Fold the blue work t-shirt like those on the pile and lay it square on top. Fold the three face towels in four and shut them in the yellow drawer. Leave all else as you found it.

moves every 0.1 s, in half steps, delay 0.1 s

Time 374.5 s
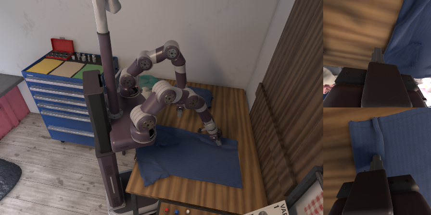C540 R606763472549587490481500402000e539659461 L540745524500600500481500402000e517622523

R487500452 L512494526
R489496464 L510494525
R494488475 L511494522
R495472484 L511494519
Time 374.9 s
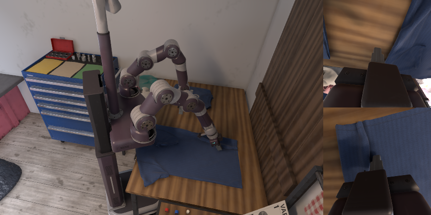C540 R604763463549587491481500402000e536658454 L543744530500600500481500402000e517622527

R496458488 L510494517
R497454492 L509494513
R496458495 L507496510
R498470497 L505498506
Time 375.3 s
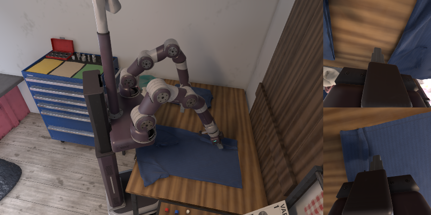C540 R604755461549587491481500402000e535651452 L546743533501600500481500402000e517622530

R500480500 L502498503
R498490501
hold
hold
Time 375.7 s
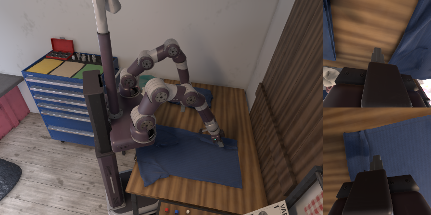C540 R603751461549587490481500402000e534647452 L547743534500600500481500402000e518622530

R495498504
R491496509501500502500 L498498501
R485496516501500504500 L501498504
R476496525501500504500 L504498505
R469496535500500507500 L506498508
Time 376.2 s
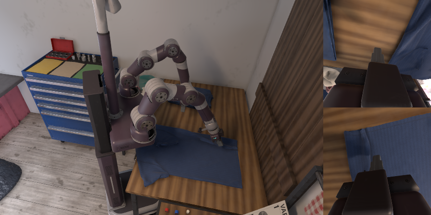C540 R602751463548587491481500402000e534646453 L547743534501600500481500402000e518622530

R463494541501500509500 L505498511
R461496545501500509500 L508498514
R461498545501500509500 L511498515
R463498544501500509500 L512498516501500502500
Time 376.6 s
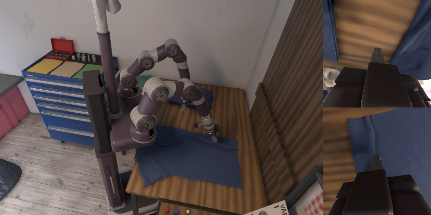C540 R594750471543590491481500402000e533642458 L548743537500600500481500402000e518623532

R463500544504498509500 L512498516
R463500544504498509500 L513498518500500500500
R463500544501500509500 L514498519
R463502544503500510500 L514498519502498499500
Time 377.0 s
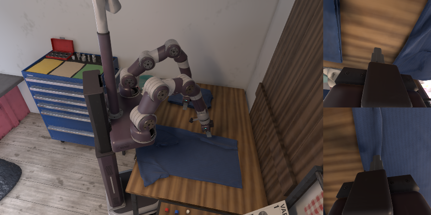C540 R587750481537593493481500402000e531640464 L552743541500600500481500402000e519624534

R463506547504500512500 L516500523502494496500
R462512550502500513500 L519498526502492496500
R462518550502500513500 L521498529502492496500
R466524542504500512500 L521498529504492495500
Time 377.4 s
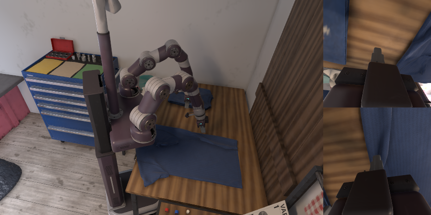C540 R579752492529596494481500402000e531640471 L556743546501600501485501401000e519626537

R472530530504500512500 L522498526504492495500
R478542514 L523498521504490495500
R483548497502500503500 L525498517504488492500
R486532478 L523498508504488492500
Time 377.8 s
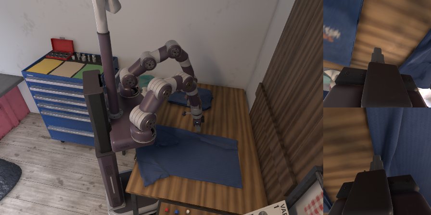C540 R573759499521598495481499402000e532645477 L561743552504600503492503400000e520628540

R489510461 L523498498504490492500
R488500447 L524498492506490491500
R488498439 L526498491503490490500
R487500438 L527498490503488490500
